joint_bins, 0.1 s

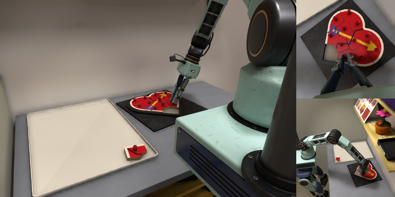R joints 32 59 8 83 18 45 -118, 562 -168 825, 9 33 -94, 97 -24 0, 12. Torso joints 409. Base. Camera -178 370 1227, 80 -43 -41, -47 -88 2

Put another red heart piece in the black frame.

129 128 128 128 128 128 127 45 128 128 128 128
